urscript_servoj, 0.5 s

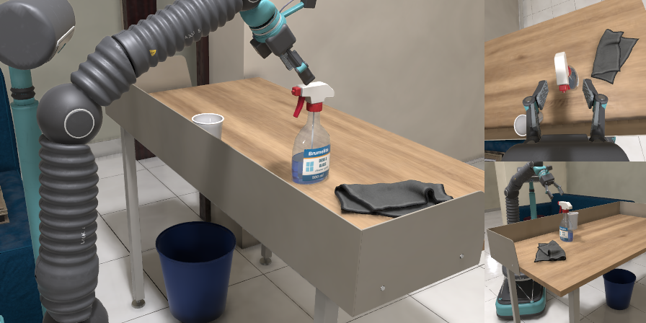R joints -38 -1 68 4 72 12, 461 338 1021, 47 46 -75, 50 -84 -20, 62. Torso joints 134. Camera 462 -866 1322, -9 92 -39, 99 10 1
servoj([-0.6714, -0.0159, 1.1897, 0.0705, 1.2527, 0.2092])
rq_move(90)
set_torso([0.134])

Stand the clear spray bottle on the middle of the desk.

servoj([-0.7523, 0.0002, 1.1888, -0.0771, 1.1532, 0.1075])
